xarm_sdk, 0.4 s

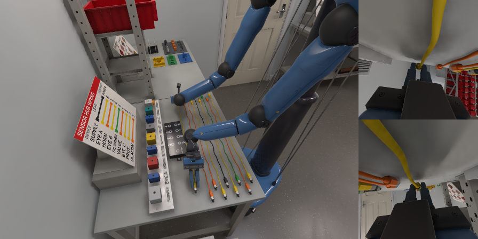R 503 -349 32, -2 -82 -58, 100 -2 0, 16. L 522 303 31, 11 81 -58, -99 13 -1, 16. Base. Camera 598 640 814, -7 -70 -71, -98 17 -7
right.set_servo_cartesian([503.5, -349.4, 31.9, -180.0, 54.8, 88.7])
right.set_gripper_position(143)
left.set_servo_cartesian([521.8, 303.3, 31.1, -179.5, 54.8, -97.1])
left.set_gripper_position(143)
base.move(0.0, 0.0, 0.0)

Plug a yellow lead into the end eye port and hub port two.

right.set_servo_cartesian([508.0, -346.8, 101.1, -193.8, 48.5, 73.3])
right.set_gripper_position(0)
left.set_servo_cartesian([523.9, 297.9, 100.8, -164.6, 49.5, -80.4])
left.set_gripper_position(0)
base.move(0.1, 0.0, 0.0)
